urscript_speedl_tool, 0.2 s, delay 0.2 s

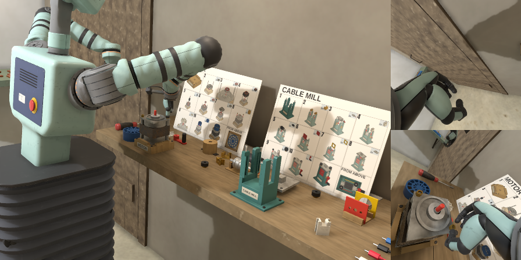R -77 485 1598, 1 100 0, 4 0 100, 9, tips 14 24 90, 14 55 92, 6 36 62. L -338 460 1935, 0 100 0, 13 0 -99, 9, tips 15 -24 91, 14 -55 92, 5 -36 62. Base. Camera 612, 2 32 95, 100 -6 0

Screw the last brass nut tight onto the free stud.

speedl(in_tool([0.000, 0.000, 0.000, 0.00, 0.00, 0.00]), a=5) # right
rq_move(246) # right
set_thumb([0.000, 0.016, 0.000]) # right
set_index([0.000, -0.017, 0.000]) # right
set_middle([0.000, 0.000, 0.000]) # right
speedl(in_tool([0.000, 0.000, 0.000, 0.00, 0.00, 0.00]), a=5) # left
rq_move(226) # left
set_thumb([0.000, 0.000, 0.000]) # left
set_index([0.000, 0.000, 0.000]) # left
set_middle([0.000, 0.000, 0.000]) # left
set_base([0.000, 0.000, 0.00])
